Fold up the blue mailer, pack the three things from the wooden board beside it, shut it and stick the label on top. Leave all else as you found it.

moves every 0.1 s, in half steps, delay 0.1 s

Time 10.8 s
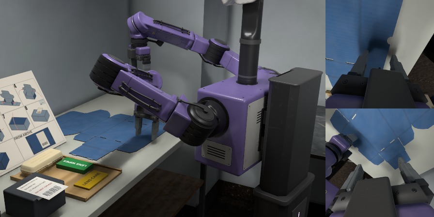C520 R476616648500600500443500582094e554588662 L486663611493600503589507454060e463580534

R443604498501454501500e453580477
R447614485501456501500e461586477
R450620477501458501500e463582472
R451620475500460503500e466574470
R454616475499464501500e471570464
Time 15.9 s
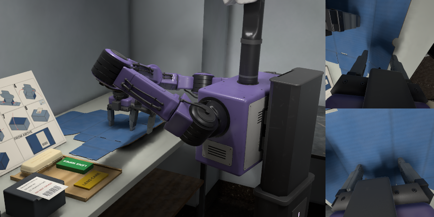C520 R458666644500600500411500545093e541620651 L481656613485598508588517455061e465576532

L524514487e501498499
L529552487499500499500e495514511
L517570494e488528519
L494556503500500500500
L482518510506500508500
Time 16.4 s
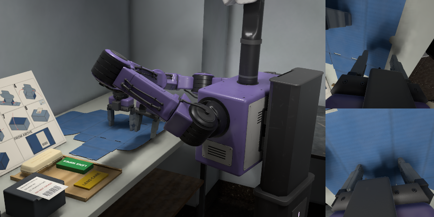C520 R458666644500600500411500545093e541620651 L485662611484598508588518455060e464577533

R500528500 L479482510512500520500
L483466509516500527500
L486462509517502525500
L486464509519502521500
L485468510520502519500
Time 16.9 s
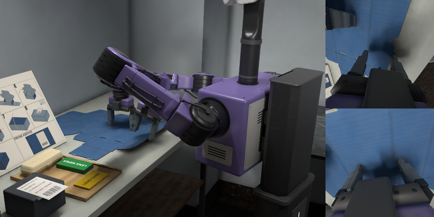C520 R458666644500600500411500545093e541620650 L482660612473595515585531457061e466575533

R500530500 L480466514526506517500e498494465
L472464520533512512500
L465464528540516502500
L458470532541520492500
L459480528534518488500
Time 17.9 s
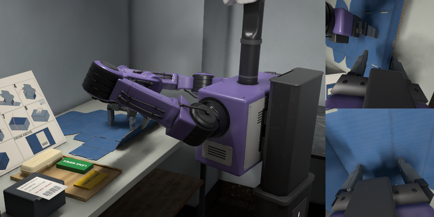C520 R458666644500600500411500545093e541620651 L476650617474583549578548460061e461581515

L500510500503502497460
L507518498504502496460
L513524496506504494460
R500522500 L515526495506504494479
R500486500 L507522498
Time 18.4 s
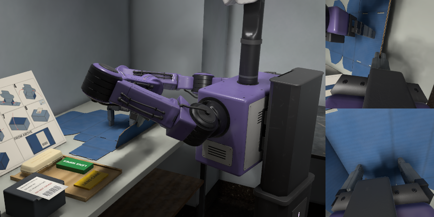C520 R458666644500600500411500545093e541620651 L478652616477583551579547460004e461582513

R500448500
R500440500e501472504
hold
hold
hold
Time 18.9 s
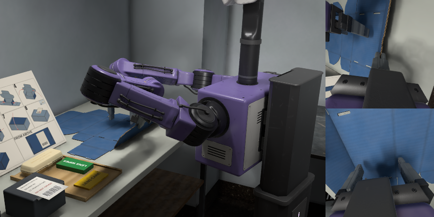C520 R459659644500600500411500545094e541617651 L479653616477581553578548460003e460583513

hold
hold
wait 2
R496502501
hold
hold
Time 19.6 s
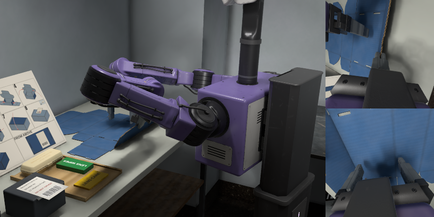C520 R459659644500600500411500545094e541617651 L479653616477581553578548460003e460583513

hold
R511484538500500500460 L523502505496506487500
R523464575500502500460 L545498510491510480500e497500517
R534446605500504500460 L561494517485514469500
R540444614500504500462e531480549 L561492523481516462500
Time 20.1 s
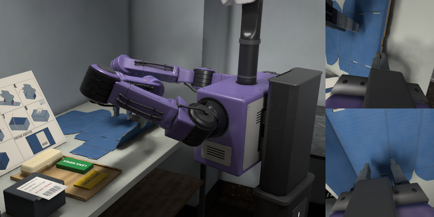C520 R460655650500600500411500546053e542615653 L482653616483584552579543457003e461582514

R536458607500506500500 L547494523477514458500
R531478597500506500500 L539496523475514457500
R527496590501508499500 L532498522475512457500
R531500589500508500500 L529500522474514455500
R548502580500510500500e539508543 L527502524472512457500e491534552
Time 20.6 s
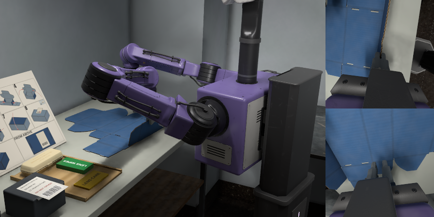C520 R467649671500600500413500549016e549612662 L491651621510592538583513446003e460583521

R566500570500510500500e558516561 L524506524472512457500
R583500561500510500500e576522571 L522508524471510458500
R589500558500508500500 L519510524471510458500
R592500555499508499500 L513512521471508458500
R593504553499508499500 L507514521471508458500
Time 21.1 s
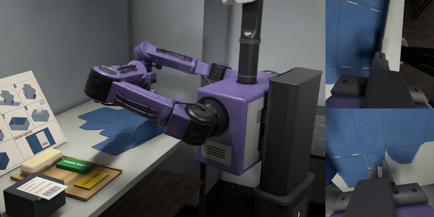C520 R482648685499600501417499555016e561615674 L495651626538591518578479441003e459588532

R593508551500510497500e586512547 L499516518471506458500
R590514545500510497500 L490518516470502460500
R577524533499508499500 L486520514471500461500
R561536520499506499500 L485522513470500462500
R540542508499504499500 L485522513470500462500
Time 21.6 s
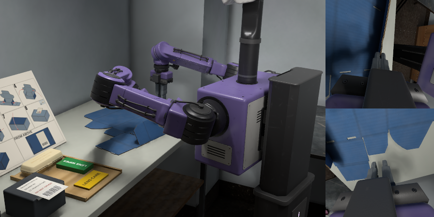C520 R499651694500600501420499560016e579617683 L494653629563578499566446448003e460596546

R524546504 L486524512470500462500
R511546503 L486524512470500462500
R506548500e507532498 L487524510471500464500
R500546500e503530497 L490518507480500475500
R500546500
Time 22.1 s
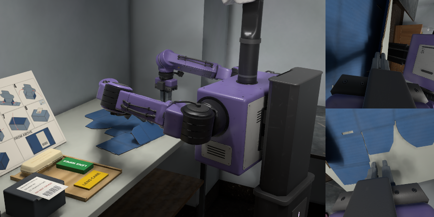C520 R504659694500600500421500561016e585622685 L491656631580559485549423460003e465607559

R499532501
L497512500
hold
hold
R499502501
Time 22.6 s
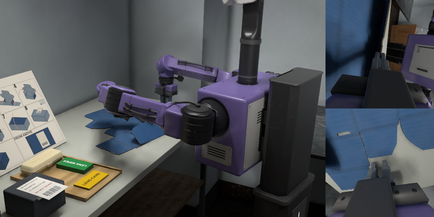C520 R504665694500600500421500561016e586625684 L490657632583553483545418464003e467610562

hold
hold
hold
hold
hold
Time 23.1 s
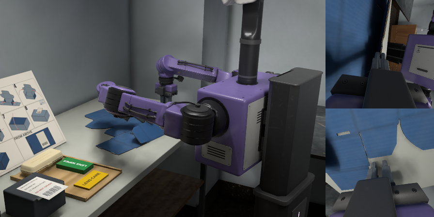C520 R504665694500600500421500561016e586625684 L490657632583553483545418464003e467610563

hold
hold
hold
hold
hold
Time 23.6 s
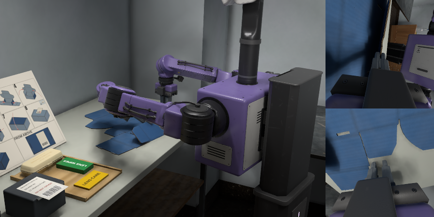C520 R504665694500600500421500561016e586625684 L490657632583553483545418464003e467610563

hold
hold
R499508501500502500500 L500504497503500497500
R497512500 L499500496504500496500
R493514493 L499500496506500494500
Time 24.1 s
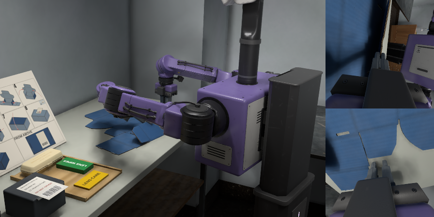C520 R504666695500600500421500562016e586625684 L490657632583553483545418464003e467611563

R487506485
R486498480
R484490482
R488480486
R488470486
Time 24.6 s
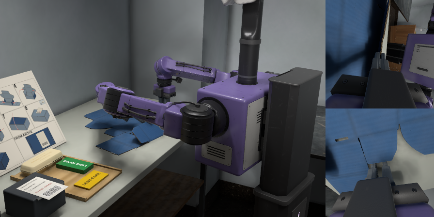C520 R502666692500600501422500562016e584625684 L490657632584552484544418463003e466611562

R486458480e486484497
R481452473
R472458462 L503504503500500500500
R468470455 L503506503499500501500
R472486462 L503508503
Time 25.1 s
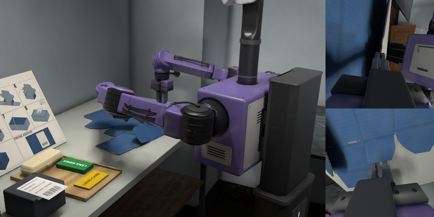C520 R499658689500600501422500562015e581621683 L490657632583553484545418464003e466610562

L503508503497502500500
R493502493
L501506501
hold
hold
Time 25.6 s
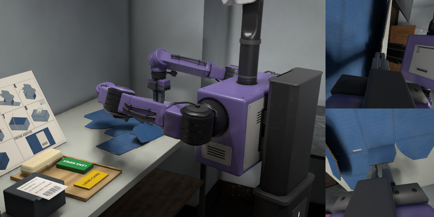C520 R496657685500600500421500562015e578620682 L490657632583553483545418464003e467611562

hold
R486500480 L500508500500502500510
R472498462e473502488 L499510501500502500507
R464504451 L496518504
R465510455 L490526504
R470522462 L489534506
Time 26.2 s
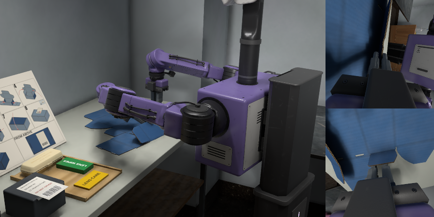C520 R493656680500600500421500562016e574620681 L490658632583552483544418464010e468611563

R471530469 L489538506
R474538475 L490538504
R478540482 L490536504
R484538490e491524492
R490532496
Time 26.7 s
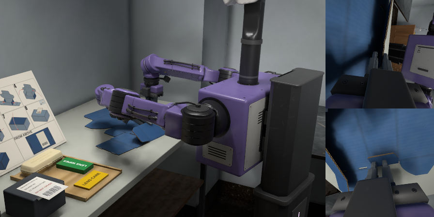C520 R488661673500600500422500562016e569622678 L489659633584551483543417464015e470614566

R493524502
R494508503 L493532502500500506505
R496474507
R497436509 L494528500
R502406513e500444506 L501510496
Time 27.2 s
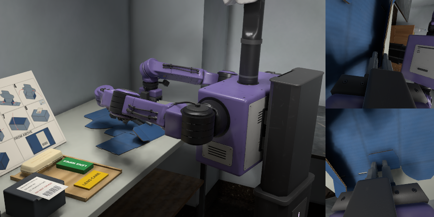C520 R487665672500600500422500562016e569624678 L489660633585550482543417465015e470614566

R504398513e501442504 L506494491
R503424511 L506492491
R502458507500500500500 L503494494
L500498497500502503510
hold
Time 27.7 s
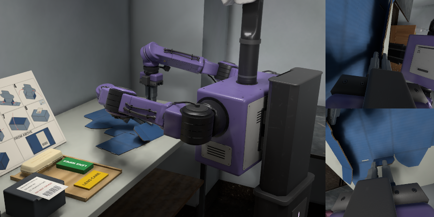C520 R488647674500600500422500562016e569614679 L490659632583552483544418465010e468611563

L499502499500500500489
hold
hold
hold
hold
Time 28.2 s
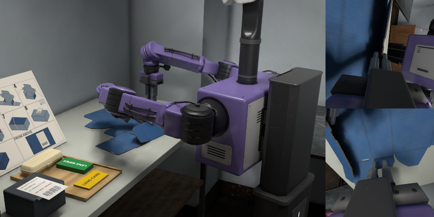C520 R488647674500600500422500562016e569614679 L490658632583552483544418464010e468611563

R540482499500500500540 L499500499503500506490e493498490
R581464497500500500540 L501494499507500513500
R616454489500500500535 L504490496516500521500
R628460476499500499500e610476539 L510486493522500529500
R629474458e609482531 L513484490526500533500
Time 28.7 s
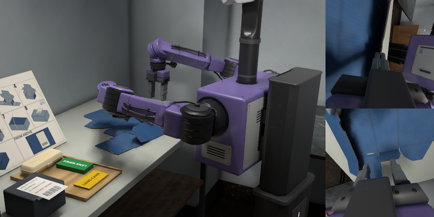C520 R495644674499600501422499562056e578611683 L490658632582556484547420463003e466609560

R628488443e604490522 L514484488528500535500
R623496433e604492517 L515484487528500535500
R623502430e599490510 L515486487528500535500
R623504427e592490503 L517486486528500535500
R620506427e590492498 L517488486528500535500
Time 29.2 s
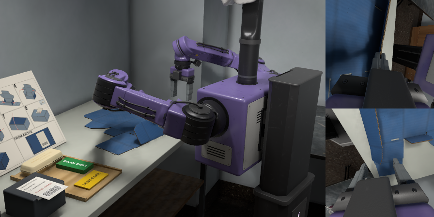C520 R523640663499600501421499562068e600609688 L493654630564577498565444449002e461598548

R612516430e585502496 L517490486526500536500
R598532439 L518492487526500536500
R566554458 L520492486526500536500
R529568478 L520494486526502536500
R490562504 L518496484525502535500
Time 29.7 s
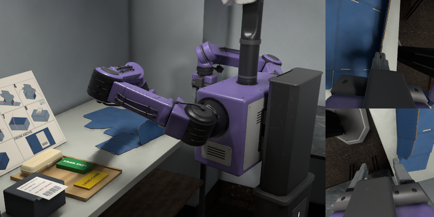C520 R544644649499600501422499562068e617609687 L497652627542589516576474441002e460590537

R465544522 L517498486523502534500
R448522536 L513500490516500524500
R443508539 L507500493
R437502534e449510507 L503500497
R433500524e439508503
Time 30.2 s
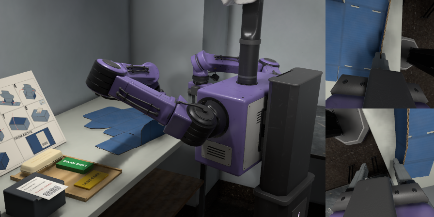C520 R538652653500600500421500562068e613613687 L500651625524592530579500439002e461583530

R429500504e434510503 L500500500500502500500
R430500486
R437500467
R446500459
R464498465
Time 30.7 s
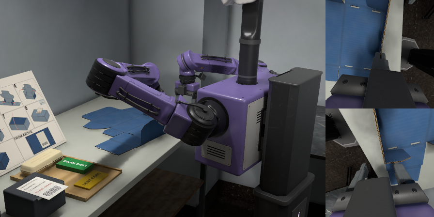C520 R525653654501600500422501562068e600614688 L499651625523592530580500440002e461582530

hold
R494500492
hold
hold
hold
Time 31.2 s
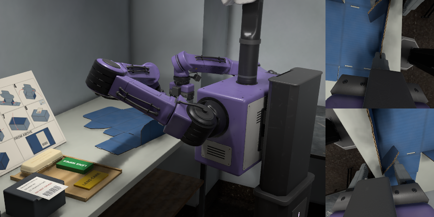C520 R520652650500600500422500562068e594613687 L500651624523592530579500439002e461582530

hold
hold
R501498499
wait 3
R500498500500500500460
R500498500500500500460
R501500499500500500460
